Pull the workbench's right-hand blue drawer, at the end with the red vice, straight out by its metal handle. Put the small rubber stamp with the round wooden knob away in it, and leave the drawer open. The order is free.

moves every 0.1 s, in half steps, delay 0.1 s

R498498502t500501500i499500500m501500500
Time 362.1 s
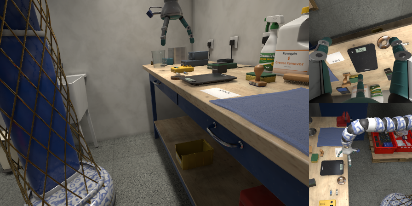C519 R520495440500600500554500584142t500418647i571541647m429541647e458415418

R505500491504502497500t500512500i490494500m510494500
R511502476507506495500
R521508450515510490500t500510499i491495499m509495499
R530512429522516485500t500507499i491495499m509495499
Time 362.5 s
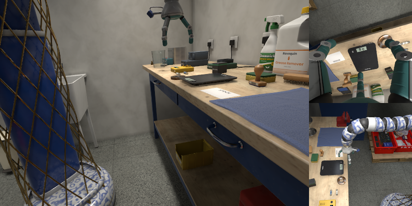C519 R522495437502600503556496582124t500430647i560535647m440535647e458416414

R537514409529520479500t500506500i490495500m510495500
R537514397533522475500t500505500i490494500m510494500
R533516396532524471500t500506500i489494500m511494500
R527514399530524469500t500507500i490494500m510494500
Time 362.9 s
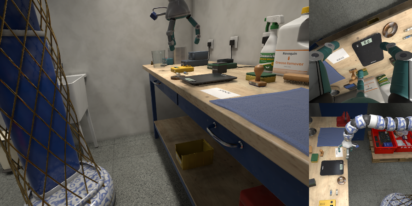C519 R528498422515597519564476573101t500437647i549528647m451528647e452425399

R520512406526524470500t500508500i490494500m510494500
R511512413522522472500t500508500i490494500m510494500e437570459
R507510424520520473500t500509500i490494500m510494500e438566475
R503506429518518473500t500509500i490494500m510494500e443560482
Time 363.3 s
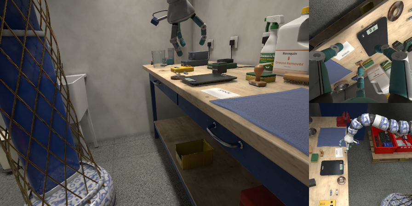C519 R532500407533590529567456560076t500448647i537521647m463521647e442436390

R499506438516516475500t500510500i490494500m510494500
R496504446515516478500t500512500i490494500m510494500e457552509
R498504446513516476500t500512500i496497500m504497500e463558524
R494506444513518476500t500512500i496498500m504498500e467564533
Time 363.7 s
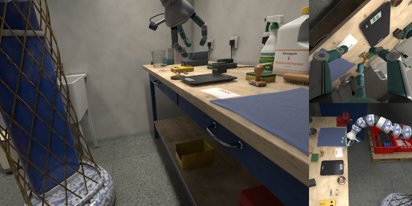C519 R532500397547582533565442550050t500461647i526515647m474515647e434445391

R489510441512518474500t500506500e469572533
R486510433514520472500t500509497i485491494m515491494
R483508426515524467500t500502499i497498499m503498499
R477508418517526465500t500513496i486492493m514492493
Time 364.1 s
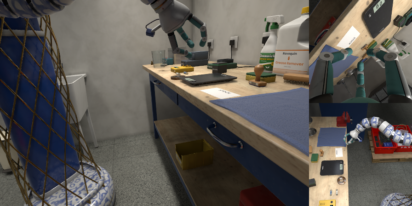C519 R531501386563570533560429538030t500471645i518510644m482510644e428456394

R475508419519526463500t500501502i507504503m493504503
R473504415516528461500t500503500i497499500m503499500
R472504419516528461500t500495502i509505504m491505504e445588494
R472504423517526463500t500497501
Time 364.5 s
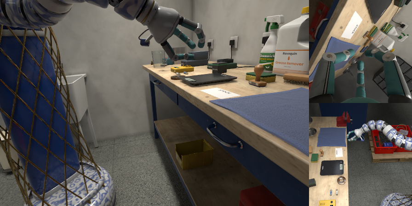C519 R528502373580552529548415522029t500475645i518511645m482511645e419466394

R473504429515524465500
R477502439514522470500i503502501m497502501
R481502454511518476500
R487498470507512483500
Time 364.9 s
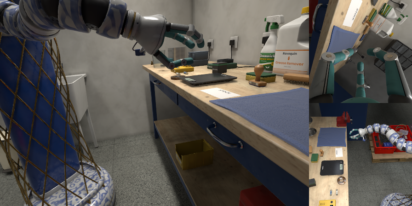C519 R524503362591535522534406509039t500472646i524514647m476514647e412476393

hold
R497500494501504496500
R498500502500502498500
hold
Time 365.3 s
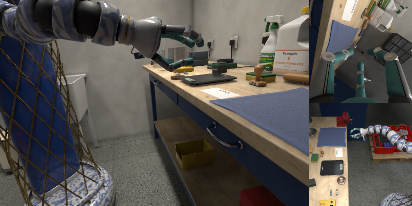C519 R523503359593531520530405506039t500472646i524514647m476514647e411478393

R499498504
hold
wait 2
R499496506
hold
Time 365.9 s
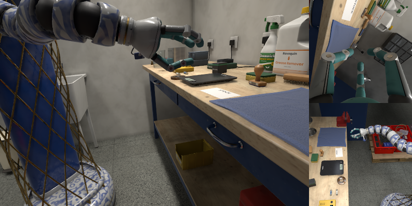C519 R523502359593531520530405506039t500472646i524514647m476514647e411478393

hold
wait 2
R501500504
R500508502e502508498
R500518502e502520498
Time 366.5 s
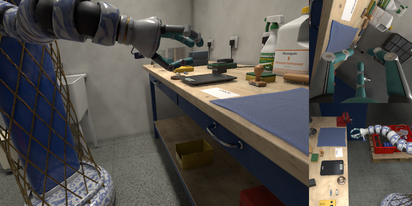C519 R523503360593531520530405506039t500472646i524514647m476514647e411478394

R498532502e500534500
R498542502e500546500
R499554504e500556498
R499566504e497562496
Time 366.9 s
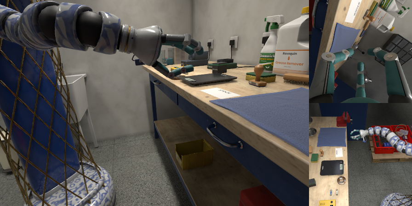C519 R523509360593531520530405506039t500472646i524514647m476514647e411485394

R501564504e497560496
R500556502e499554496
R500550502e500552498
R498548502e500550500
